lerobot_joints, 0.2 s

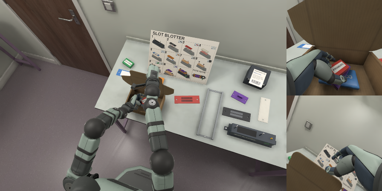R joints 143 -9 29 61 13 -15 12, 691 49 327, 39 37 -84, 91 -1 42, 16, tips 12 19 104, 13 60 105, 5 37 62, -8 34 55. L joints 131 -10 -1 103 -15 31 57, 627 82 52, 37 -67 -64, -87 -49 1, 38, tips 13 -4 105, 13 -74 105, 5 -36 62, -8 -34 55. Torso joints 701. Base. Camera 219 -181 1184, 35 23 -91, 33 -94 -11
{"right_j1.pos": 142.5, "right_j2.pos": -9.0, "right_j3.pos": 28.7, "right_j4.pos": 60.8, "right_j5.pos": 13.4, "right_j6.pos": -14.9, "right_j7.pos": 12.5, "right_grip.pos": 20, "right_thumb_x.pos": 12.4, "right_thumb_y.pos": 19.2, "right_thumb_z.pos": 104.4, "right_index_x.pos": 12.6, "right_index_y.pos": 59.6, "right_index_z.pos": 105.2, "right_middle_x.pos": 5.3, "right_middle_y.pos": 36.8, "right_middle_z.pos": 62.2, "right_ring_x.pos": -8.2, "right_ring_y.pos": 34.1, "right_ring_z.pos": 55.2, "left_j1.pos": 131.4, "left_j2.pos": -9.6, "left_j3.pos": -1.3, "left_j4.pos": 103.2, "left_j5.pos": -14.6, "left_j6.pos": 30.8, "left_j7.pos": 57.0, "left_grip.pos": 47, "left_thumb_x.pos": 12.9, "left_thumb_y.pos": -4.3, "left_thumb_z.pos": 104.5, "left_index_x.pos": 12.8, "left_index_y.pos": -73.5, "left_index_z.pos": 105.2, "left_middle_x.pos": 5.3, "left_middle_y.pos": -36.5, "left_middle_z.pos": 62.2, "left_ring_x.pos": -8.5, "left_ring_y.pos": -34.1, "left_ring_z.pos": 54.9, "t1.pos": 701.2, "forward.pos": 0.0, "left.pos": 0.0, "turn_left.pos": 0.0}

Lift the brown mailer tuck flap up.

{"right_j1.pos": 142.6, "right_j2.pos": -9.0, "right_j3.pos": 28.7, "right_j4.pos": 60.9, "right_j5.pos": 13.4, "right_j6.pos": -14.9, "right_j7.pos": 12.5, "right_grip.pos": 21, "right_thumb_x.pos": 12.5, "right_thumb_y.pos": 18.6, "right_thumb_z.pos": 104.5, "right_index_x.pos": 12.4, "right_index_y.pos": 59.9, "right_index_z.pos": 105.3, "right_middle_x.pos": 5.3, "right_middle_y.pos": 36.5, "right_middle_z.pos": 62.1, "right_ring_x.pos": -8.4, "right_ring_y.pos": 34.0, "right_ring_z.pos": 54.9, "left_j1.pos": 135.1, "left_j2.pos": -8.8, "left_j3.pos": -1.8, "left_j4.pos": 104.4, "left_j5.pos": -16.3, "left_j6.pos": 28.1, "left_j7.pos": 55.7, "left_grip.pos": 46, "left_thumb_x.pos": 12.9, "left_thumb_y.pos": -6.3, "left_thumb_z.pos": 104.5, "left_index_x.pos": 12.8, "left_index_y.pos": -71.6, "left_index_z.pos": 105.2, "left_middle_x.pos": 5.3, "left_middle_y.pos": -36.5, "left_middle_z.pos": 62.4, "left_ring_x.pos": -8.5, "left_ring_y.pos": -34.1, "left_ring_z.pos": 54.8, "t1.pos": 701.2, "forward.pos": 0.0, "left.pos": 0.0, "turn_left.pos": 0.0}
